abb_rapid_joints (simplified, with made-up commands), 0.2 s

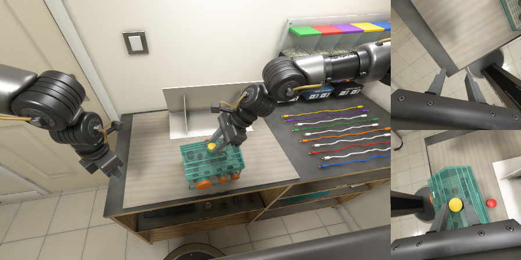R joints 105 40 -115 123 -41 6 -96, 450 -126 1004, 1 50 -87, 100 -1 0, 33. L joints 113 28 -119 133 -64 4 -35, 401 201 994, 0 0 -100, -71 -70 0, 42. Torso joints 771. Base. Head -9 49. Camera 128 -12 1465, 65 -10 -75, -15 -99 0
T_ROB_R: MoveAbsJ [105.3,39.5,-114.9,122.7,-41.3,5.8,-96.5], v10, fine, tool0;
T_ROB_R: g_MoveTo 32.7;
T_ROB_L: MoveAbsJ [113.5,27.7,-119.0,132.6,-63.6,3.7,-34.7], v10, fine, tool0;
T_ROB_L: g_MoveTo 42.1;
Set_torso [771.2];
Set_base [0.0,0.0,0.0];
Set_head [-8.7,48.7];

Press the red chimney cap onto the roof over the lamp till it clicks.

T_ROB_R: g_MoveTo 41.7;
